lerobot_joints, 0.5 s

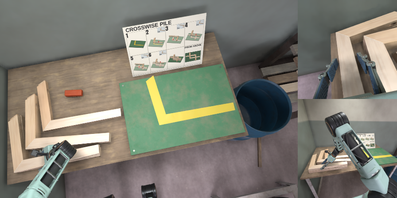R joints -37 44 -29 109 -92 -61 -138, 492 318 42, 3 71 -70, 100 -5 0, 66. Torso joints 231. Base. Camera 369 -217 1061, 28 -6 -96, -26 -97 -2
{"j1.pos": -37.3, "j2.pos": 44.0, "j3.pos": -28.6, "j4.pos": 108.8, "j5.pos": -92.0, "j6.pos": -60.5, "j7.pos": -138.1, "grip.pos": 48, "t1.pos": 230.7, "forward.pos": 0.0, "left.pos": 0.0, "turn_left.pos": 0.0}

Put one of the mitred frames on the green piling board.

{"j1.pos": -37.3, "j2.pos": 44.2, "j3.pos": -28.4, "j4.pos": 108.9, "j5.pos": -91.6, "j6.pos": -60.4, "j7.pos": -138.4, "grip.pos": 19, "t1.pos": 230.7, "forward.pos": 0.0, "left.pos": 0.0, "turn_left.pos": 0.0}
